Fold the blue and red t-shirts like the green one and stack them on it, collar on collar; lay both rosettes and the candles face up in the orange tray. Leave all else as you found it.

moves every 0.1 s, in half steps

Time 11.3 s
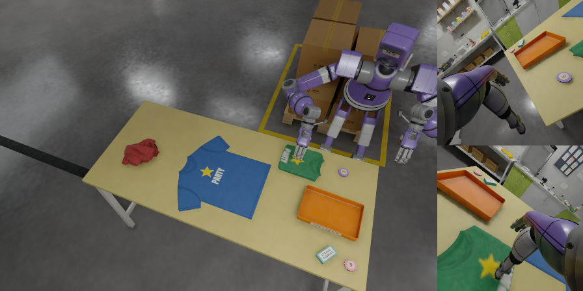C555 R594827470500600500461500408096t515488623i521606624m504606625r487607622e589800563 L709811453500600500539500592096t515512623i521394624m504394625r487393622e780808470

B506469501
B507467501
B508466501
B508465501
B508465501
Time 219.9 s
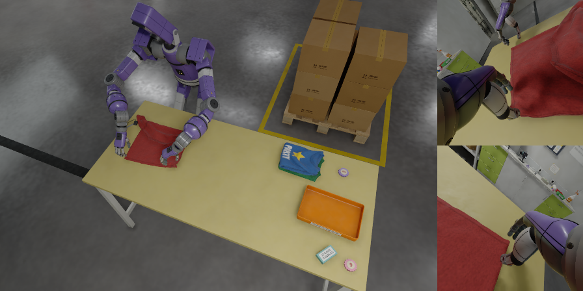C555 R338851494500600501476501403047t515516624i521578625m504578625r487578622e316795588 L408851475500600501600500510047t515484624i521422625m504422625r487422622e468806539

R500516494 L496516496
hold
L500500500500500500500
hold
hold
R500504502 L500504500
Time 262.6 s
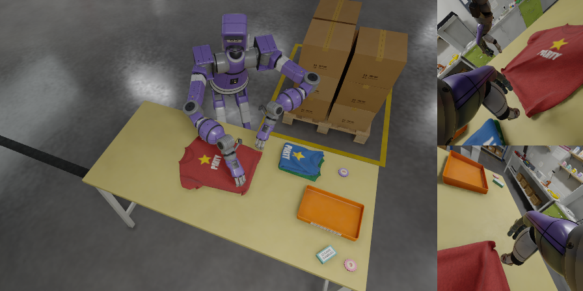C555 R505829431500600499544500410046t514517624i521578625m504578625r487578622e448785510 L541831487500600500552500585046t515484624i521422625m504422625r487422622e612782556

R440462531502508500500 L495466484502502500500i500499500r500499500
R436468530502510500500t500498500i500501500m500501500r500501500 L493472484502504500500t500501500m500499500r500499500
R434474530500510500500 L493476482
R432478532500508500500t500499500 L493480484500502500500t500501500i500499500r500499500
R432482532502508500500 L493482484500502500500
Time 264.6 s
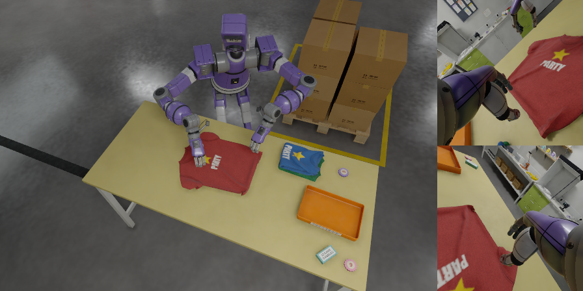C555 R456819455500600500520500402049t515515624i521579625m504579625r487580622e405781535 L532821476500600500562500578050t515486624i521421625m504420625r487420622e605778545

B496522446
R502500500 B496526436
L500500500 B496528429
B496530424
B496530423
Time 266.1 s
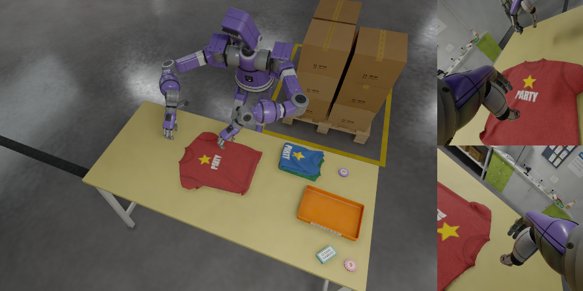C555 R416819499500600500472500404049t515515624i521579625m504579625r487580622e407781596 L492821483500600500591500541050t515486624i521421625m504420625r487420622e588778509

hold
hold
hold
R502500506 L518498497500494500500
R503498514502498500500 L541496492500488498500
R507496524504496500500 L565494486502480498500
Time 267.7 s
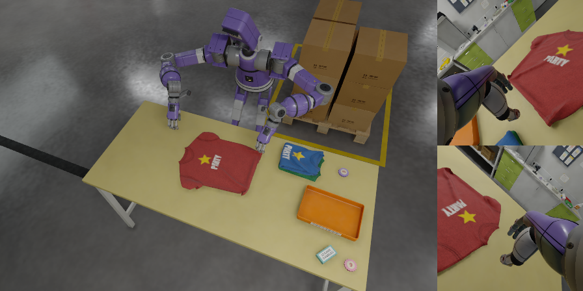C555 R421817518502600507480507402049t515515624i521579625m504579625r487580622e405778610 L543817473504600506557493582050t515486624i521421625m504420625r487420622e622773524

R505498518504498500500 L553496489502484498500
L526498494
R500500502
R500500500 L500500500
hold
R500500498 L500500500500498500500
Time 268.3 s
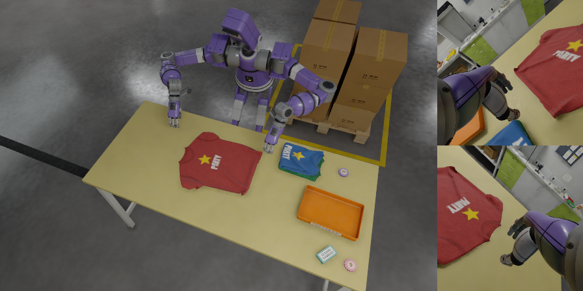C555 R421816520502600509481509402049t515515624i521579625m504579625r487580622e404777612 L550816472504600508551491585050t515486624i521421625m504420625r487420622e625773527

R503504484498500500500 L492504492498498500500e492494494
R506508466496502500500 L481508481498498500500
R509516448496504502500 L470514470496496502500
R510524432496504502500 L462524462496492504500
R512528427494504502500 L458528458494492504500
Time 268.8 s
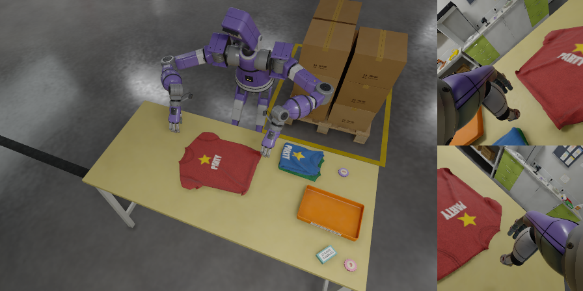C555 R423819510501600506479506402049t515515624i521579625m504579625r487580622e406781602 L544819466503600506548494587050t515486624i521421625m504420625r487420622e620774523

R512530427494506502500e517518441 L458530458494492504500
R510532428494506502500 L460532460494492502500
R510534428494504502500 L460536458494492502500
R510540432496504502500 L460540458496494502500
R510542432496504502500 L458542458496494502500
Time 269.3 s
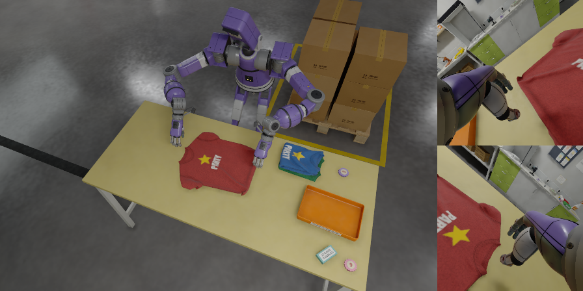C555 R426828491501600502475502403049t515515624i521579625m504579625r487580622e412786586 L534828455501600502542498591050t515486624i521421625m504420625r487420622e608779516

R508544434496506502500 L460542460496492502500
R508546436 L460546460498492502500
R506550438498504500500 L460550460498492500500e441518483
R505554442498504500500 L462552460498492500500
R505560444498504502500 L462556462498492500500
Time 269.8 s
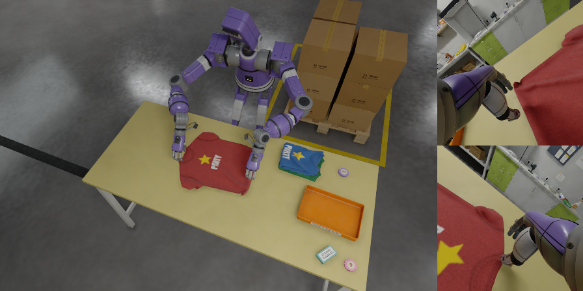C555 R428841475501600501471501404049t515515624i521579625m504579625r487580622e422792572 L523841444500600500536500593050t515486624i521421625m504420625r487420622e592784511

R503558450498504502500 L466558466498492500500
R502550460 L472550472498494500500
R502536472 L481536479498496500500
R501520486498502500500 L491520489
hold
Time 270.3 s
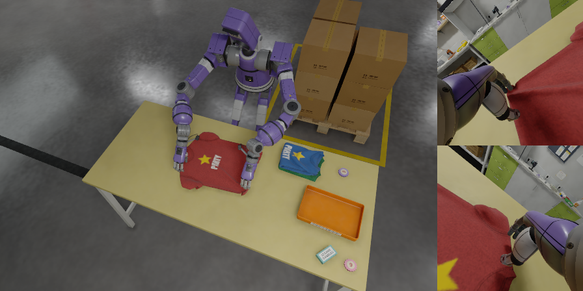C555 R428852465501600500469500405049t515515624i521579625m504579625r487580622e431796563 L517852437500600500532500595050t515486624i521421625m504420625r487420622e580790510

L500500500
R500500500
hold
R500504500 L500504498
R500508500e500496496 L502510498
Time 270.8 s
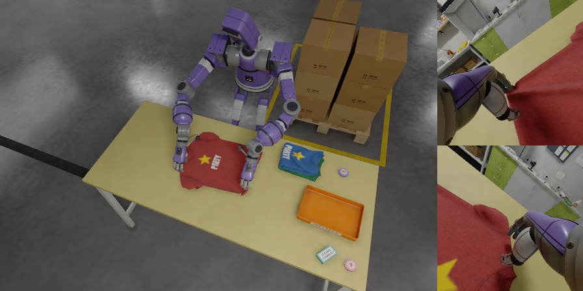C555 R428852465500600500469500405049t515515624i521579625m504579625r487580622e431796564 L517852437500600500532500595050t515486624i521421625m504420625r487420622e580790510

R500516500 L500516500
R498520500 L500520500
R498522500 L500522500
R500520500 L500520498
R500522500 L500520498
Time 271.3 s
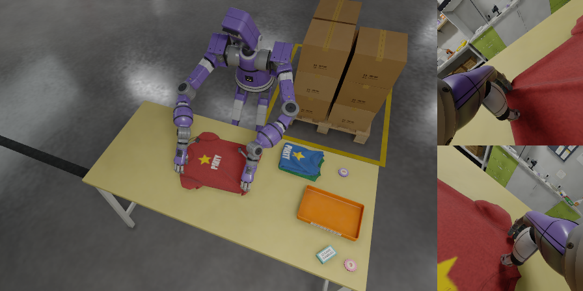C555 R428858465501600500469500405049t515515624i521579625m504579625r487580622e432797563 L517858437500600500532500595050t515486624i521421625m504420625r487420622e578792511

R498522500 L500520498
R498516500 L500518498
R500512500 L500512500
hold
Rm500501500 L500506500
Rt500499500
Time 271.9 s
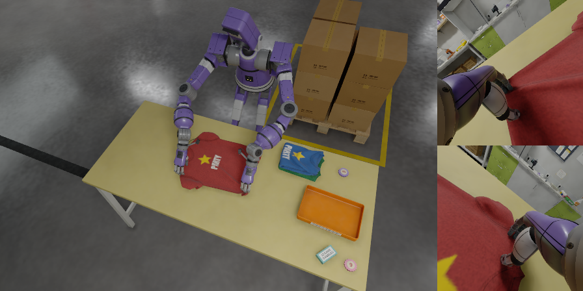C555 R428860465500600499469499405049t515515624i521579625m504579625r487580622e434799563 L517860437500600499532501595050t515486624i521421625m504421625r487420622e577794511

Rt500503500i500499500m500499500r500495500 Lt500497500i500501500r500504500
Rt501509500i499495500m500497500r500494500 Lt501490499i500505499m500502500r500506500
Rt501515498i499492499m500496499 Lt501483498i499509499m500504500
Rt501515497i500492499m500495499r500497500 Lt501484498i499509499m501505500r500503500
Rt501513497i500492499m500494499r500496500 Lt501485497i500509499m501506499r500504500
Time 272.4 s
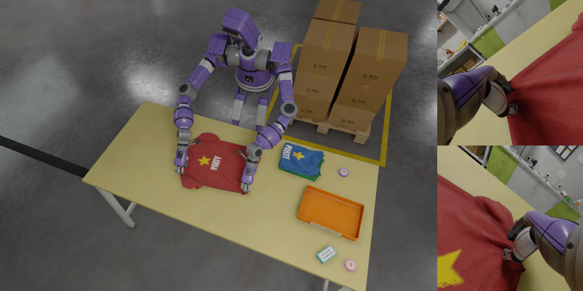C555 R428861465500600499469500405028t516529622i521571624m504574624r487574622e434799563 L517860437500600499532501595027t516470622i520430624m504425625r487427622e577794511

Rt500504500i500496500m500496500r500495500 Lt500494499m500506500r500505500
Rm500497501r500495500 Lt500499500r500506500
Rt499497502m500498501r500496500 Lt499504502i500501501r500505500
Ri500499500r500496500 Lt499504502i500499501r500502500
Rm500498500r500497500 Lt499506502i500498501m500500501r500499500
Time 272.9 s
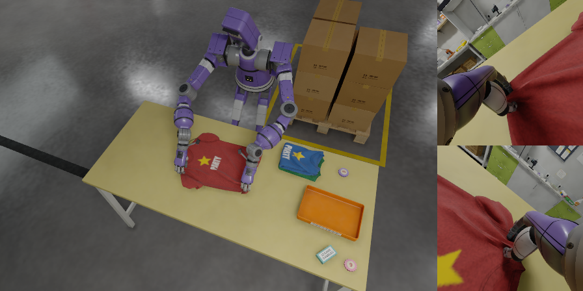C555 R428861465500600499469499405023t516531623i521568624m504570625r487566622e434799563 L517860437500600499532501595022t515469623i521434625m504430624r487433622e577794512

Rt500501500i500497500m500498500r500497500 Lt499507502i500497501m500501501r500497500
Ri500498500m500498500 Lt500508501i500497501
Rt500505499i500496500m500497500 Lt500502500i500499500r500501500
Rt500509497i500494499m500496499r500499500 Lt501494499i500502500r500505500
Rt500508498r500498500 Lt501488498i500505499m500502500
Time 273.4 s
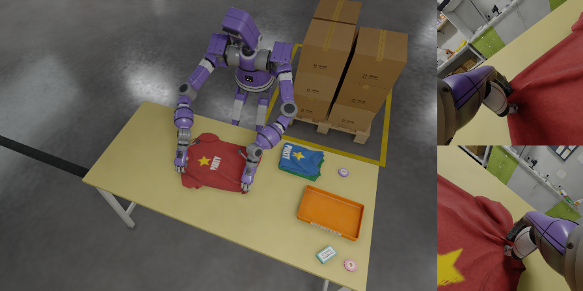C555 R428861465500600499469500405012t516537622i521563624m504565624r487564622e434799563 L517860437500600499532501595024t515471624i521433625m504431625r487434622e577794511

Rt500502500i500497500m500498500r500498500 Lt501484496i500508498m500503499
Rt500504499i500497499m500498500r500498500 Lt502480493i499512496m500506498r500502500
Rt500503499m500498500r500498500 Lt501485495r500502500
Rt501509497i500494498m500496499r500498500 Lt502485494i500510497m500506499r500502500
Rt501508497
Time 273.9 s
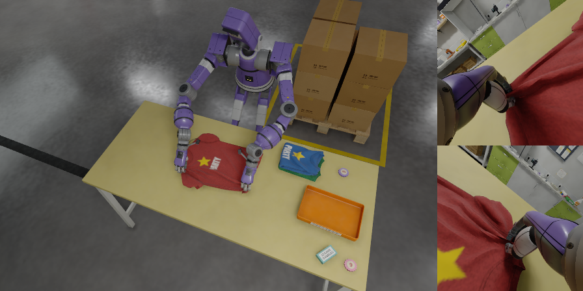C555 R428861465500600500469500405003t516542621i521559623m504561623r487560622e434799563 L517861437500600499532501595004t517457621i521440623m504436624r487438622e577794512

Rt502515493i500490497m500494498r500499500 Lt502483492i500513496m501506499r500502500
Rt502517493i499489497m500494499r500498500 Lt502482491m501506498r500502500
Rt502518492i499488496 Lt502481491i499514495m500507498r500503500
Rt502519491i499487495m501494498r500498500 Lt502480491i499515495
Rt503520491i500485495m501493498r500497500
Lt502479490m501507498r500502500
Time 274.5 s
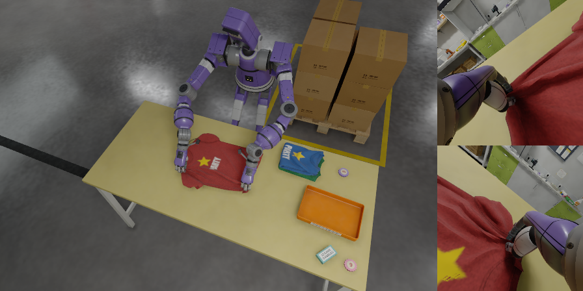C555 R428861465501600499469500405001t516543621i521559624m504559624r487557622e434799563 L517860437500600499532501595002t517457621i522440624m504438624r487441622e577794512

Rt502521490m500492497 Li499516494m501508498r500502500
Rt502522489i498484494m500492497r500498500 Lt502478489
Li498517494
Rt502523489m500492497 Lm500508497r500501500
Ri500483494m500491497r500499500 Lr500502500
Ri500483493 Lt502477488i499517493
Rt503524488i499482493r500498500 Lt502476488m500508497
R500504500t503525488m501491496 Li500518493
L502506500502498500500
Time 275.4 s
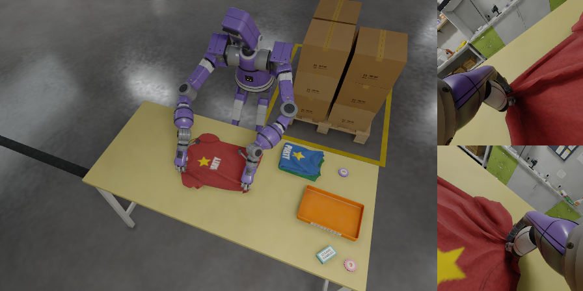C555 R428861465501600499469499405000t516542622i520558625m504557625r487553622e434799563 L517860437500600499532501595001t517457622i521441625m504440624r487444622e577794511

Lr500501500
Rm501490496
Rt503525487i500481492
R498502500 L500504502
R500492502t503526487r500499500 L500494502
R500480502 L502480502m501508497
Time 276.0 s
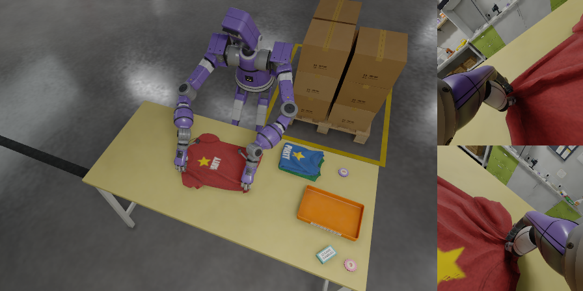C555 R428860466500600500469500405000t517543622i522558625m505557626r487552622e433799563 L517860437500600500531500595001t518457622i522441625m504440625r487445622e577794511

R500462504 L502462502e516476493
R500448506 L502450504
R502444508500500502500 L504444504498502500500t501475488
R504444508498500502500 L502444506498502502500
R506446508496502502500 L504444504496500502500r500501500
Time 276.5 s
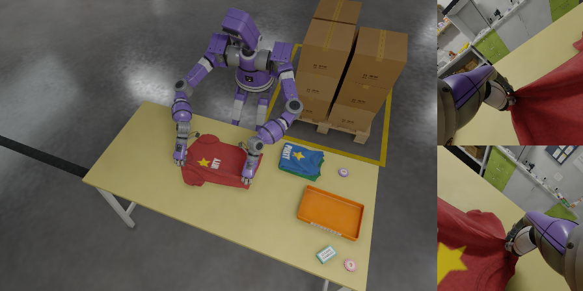C555 R428846467499600498469498405000t517543623i522558625m505557626r487552622e428795566 L517846438499600498532502595001t518457622i522441625m505440625r487445622e582788510

R504446508494502502500e477478517 L504446506494502502500i498519492m500509496
R505444510492502502500e475478519 L506444506492502504500t501475487
R505446512490502503500e477484523 L508446506490502503500
R507446512488502503500e479488523 L506446506488502505500t501475487
R507448512486502503500 L506448506486504505500
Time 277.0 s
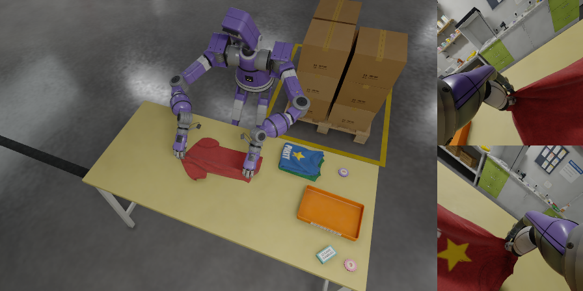C555 R430832470496599489467488406000t517543623i522558625m505558626r487552622e422790571 L519832439496599489533512594001t518457622i524441625m504440625r487446622e590783510

R507460510488502503500 L506460506490502503500
R506472508492502504500 L504470504492502504500
R504484504m500489495 L502484502
hold
R500500500 L500500500i496519492
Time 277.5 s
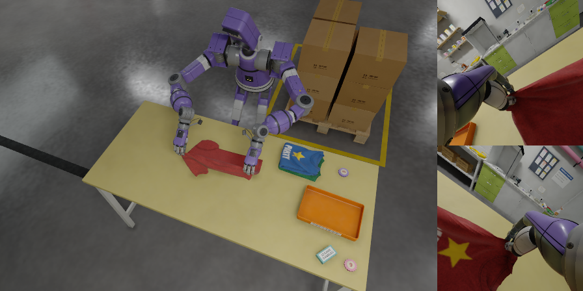C555 R431826471494598484466483408000t516543622i522558625m504557626r487552622e419789574 L519826440494598484534518592001t518457622i524441625m504440625r487446622e595781511

hold
hold
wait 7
R498500498 L500500498
R498500494 L498500496 B498502499
R497500490 L496500492500498500500 B495503497
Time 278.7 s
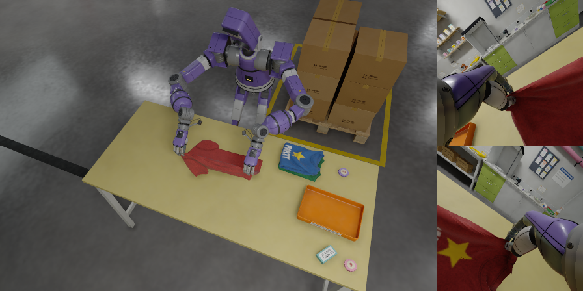C555 R431827471494599484466483407000t516543622i522558625m504557626r487552622e420789574 L519827440494599484534517592001t517456622i522440625m504440625r487446622e595781511

R495500486 L499500490 B493505496
R493498482498498500500 L497498490 B492506495
R493498478498496500500 L495498486498498500500 B491508495
R491500475 L493500482500496500500 B489509494
R492500473500498500500 L493500482500496500500 B488509493
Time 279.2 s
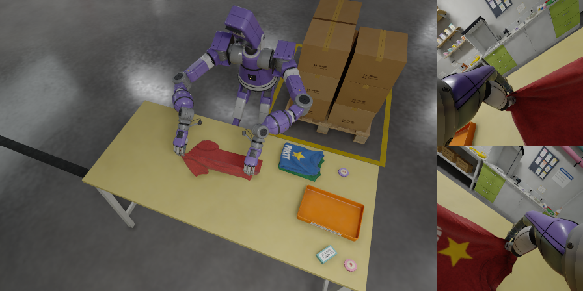C555 R431827471495598484466483408000t516543622i522558625m504557626r487552622e426789575 L520827439494599484534517593001t517456622i522440625m504440625r487446622e594781512

R492498473500498500500 L493498484e480492495 B488509492
R488500473500496500500 L491500481498498500500 B488509492
R488500471 L493500480500496500500 B488510493
R490500471500498502500 L493502482500496500500 B488510493
R491498475500498502500 L495498484 B488509493
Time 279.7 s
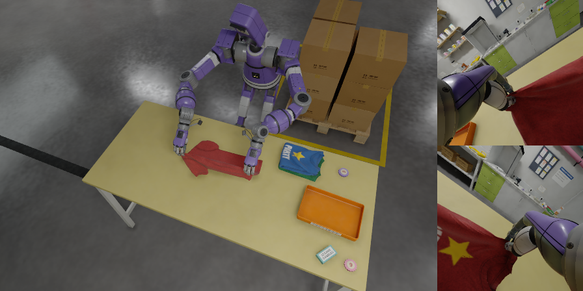C555 R431826471494599484466483408000t516543622i522558625m504557626r487552622e437787576 L520826439494598484534517592001t517456622i522440625m504440625r487446622e592780514

R491500477 L495500486498498500500 B489508493
R489500479498498500500 L493500488 B491507494
R493500484498498500500 L495500488500498500500 B493506496
R497500486 L497500490 B494504497
R496500492500498500500 L498500494500498500500 B496503498
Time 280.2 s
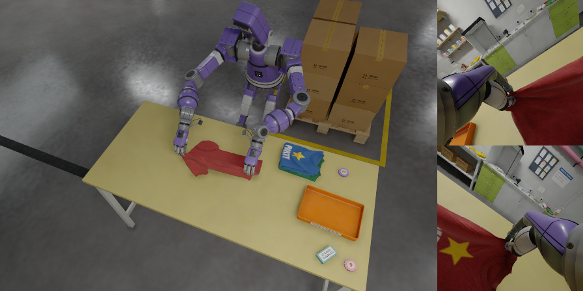C555 R431826471494598483466482408000t516543622i522558625m504557626r487552622e445786577 L520826440494598484534517592001t517456622i522440625m504440625r487446622e591780516

hold
R498500498
hold
hold
hold
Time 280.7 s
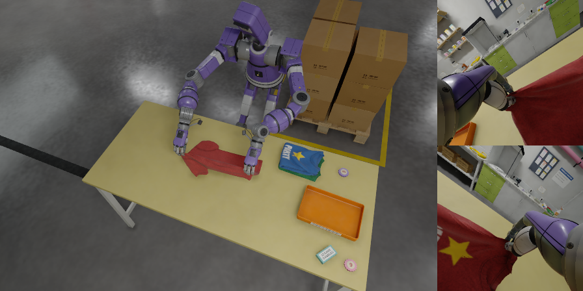C555 R431826471494598483466482407000t516543622i522558625m504557626r487552622e445786576 L520826440494598483534518592001t517456622i522440625m504440625r487446622e591781516

hold
hold
R502488500496500502500 L502488498496500502500
R504474500492502504500 L502472498492502504500
R506456500488502505500 L504454494488502505500
